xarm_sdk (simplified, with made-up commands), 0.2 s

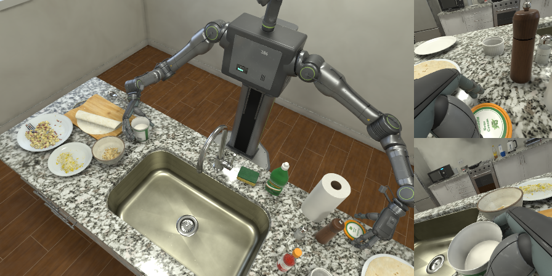R 658 -325 62, 14 81 -58, 98 -17 0, 109, tips 18 -8 148, 25 119 149, 4 119 149, -15 119 145, -33 118 125. L 520 763 27, 7 -40 -92, -98 -18 1, 114, tips 18 12 147, 28 -122 149, 8 -124 149, -12 -48 78, -25 -46 71. Camera 1261 377 1090, -57 -30 -77, -54 84 7
right.set_servo_cartesian([657.6, -324.5, 61.8, -179.9, -54.9, 79.9])
right.set_gripper_position(808)
right.move_thumb(17.8, -7.6, 148.0)
right.move_index(24.7, 118.7, 149.3)
right.move_middle(4.5, 118.8, 149.2)
right.move_ring(-15.1, 118.8, 144.9)
right.move_little(-32.9, 118.4, 124.7)
left.set_servo_cartesian([519.9, 763.0, 26.6, 179.6, -23.8, -79.7])
left.set_gripper_position(850)
left.move_thumb(17.5, 12.2, 147.1)
left.move_index(28.0, -122.1, 149.2)
left.move_middle(7.8, -123.6, 149.1)
left.move_ring(-11.5, -47.9, 78.2)
left.move_little(-25.1, -46.3, 70.9)

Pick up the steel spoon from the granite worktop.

right.set_servo_cartesian([656.9, -326.7, 63.1, -179.9, -54.9, 79.9])
right.move_thumb(17.9, -7.1, 148.0)
right.move_index(24.6, 118.1, 149.3)
right.move_middle(4.5, 118.6, 149.2)
right.move_ring(-15.0, 118.6, 144.9)
right.move_little(-32.9, 118.2, 124.7)
left.set_servo_cartesian([519.7, 762.2, 29.0, 179.6, -23.8, -79.6])
left.move_thumb(17.5, 11.6, 147.0)
left.move_index(28.0, -123.3, 149.1)
left.move_middle(7.6, -123.4, 149.0)
left.move_little(-24.6, -46.1, 70.2)
